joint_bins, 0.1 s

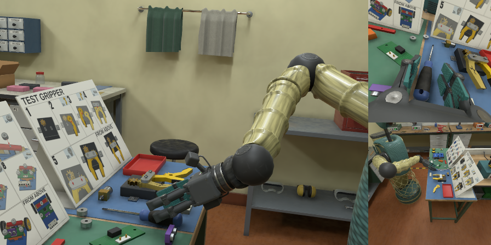R joints 109 14 74 134 35 73 105, 554 214 47, 70 46 -54, 55 -84 0, 52. Torso joints 488. Base. Camera -104 725 428, 74 -63 -22, -64 -77 6

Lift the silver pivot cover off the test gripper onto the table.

135 131 132 125 145 122 119 123 128 128 128 128
